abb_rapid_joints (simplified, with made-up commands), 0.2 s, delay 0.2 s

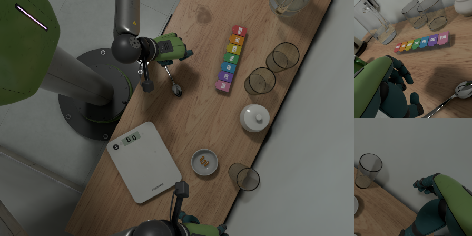R joints 55 42 -44 104 43 -87 41, 605 -227 233, 0 0 -100, 100 0 0, 96, tips 15 -12 123, 21 106 124, 4 106 125, -13 107 122, -28 104 102. L joints 15 30 -54 129 -14 -113 89, 390 160 58, 11 2 -99, -76 -64 -9, 9, tips 17 -29 105, 18 -62 106, 6 -43 74, -10 -40 65, -21 -39 59. Camera 470 -39 976, -2 4 -100, 93 36 0
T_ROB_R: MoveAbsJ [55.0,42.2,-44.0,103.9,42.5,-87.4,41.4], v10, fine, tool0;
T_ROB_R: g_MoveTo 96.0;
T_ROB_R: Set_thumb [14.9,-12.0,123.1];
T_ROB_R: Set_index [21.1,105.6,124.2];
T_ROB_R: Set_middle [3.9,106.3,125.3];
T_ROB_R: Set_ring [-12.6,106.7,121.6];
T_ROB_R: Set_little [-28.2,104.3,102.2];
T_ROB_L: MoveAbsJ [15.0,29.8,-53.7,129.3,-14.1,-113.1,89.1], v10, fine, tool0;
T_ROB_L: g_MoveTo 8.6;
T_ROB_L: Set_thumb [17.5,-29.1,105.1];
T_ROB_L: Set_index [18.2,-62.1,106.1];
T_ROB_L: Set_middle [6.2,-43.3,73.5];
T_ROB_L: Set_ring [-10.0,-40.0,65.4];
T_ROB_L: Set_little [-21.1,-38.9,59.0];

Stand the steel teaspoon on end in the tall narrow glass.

T_ROB_L: MoveAbsJ [2.8,16.7,-45.9,125.6,-26.5,-114.6,80.9], v300, fine, tool0;
T_ROB_L: g_MoveTo 11.6;
T_ROB_L: Set_thumb [17.3,-28.8,105.3];
T_ROB_L: Set_index [17.6,-66.3,108.1];
T_ROB_L: Set_middle [6.2,-43.3,74.5];
T_ROB_L: Set_ring [-10.0,-40.0,66.4];
T_ROB_L: Set_little [-21.1,-38.9,60.0];
